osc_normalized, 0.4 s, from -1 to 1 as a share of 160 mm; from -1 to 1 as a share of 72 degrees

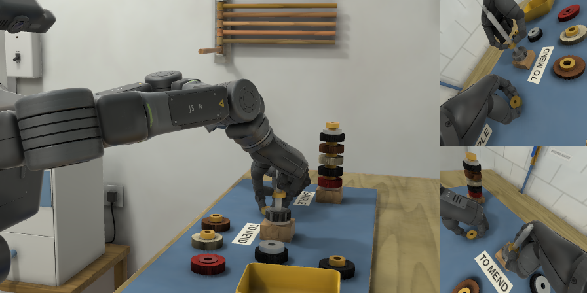R 594 120 954, -15 29 -95, 91 40 -2, 9, tips 18 30 106, 18 64 108, 6 45 63, -10 43 56, -22 42 51. L 555 246 897, 0 0 -100, -81 59 0, 21, tips 15 -29 124, 23 -65 125, 7 -64 125, -10 -43 56, -22 -42 51. Camera 766 -897 1233, -26 95 -18, 96 27 1

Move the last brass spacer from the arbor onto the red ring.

[-0.001, -0.006, 0.474, 0.000, 0.000, 0.000, 1.00, 0.000, 0.000, 0.000, 0.000, 0.000, 0.000, 0.000, 0.000, 0.000, 0.000, 0.000, 0.000, 0.000, 0.000, 0.000, 0.000, 0.000, 0.000, 0.000, 0.000, 0.000, 0.88, 0.000, 0.000, 0.000, 0.000, 0.000, 0.000, 0.000, 0.000, 0.000, 0.000, 0.000, 0.000, 0.000, 0.000, 0.000]
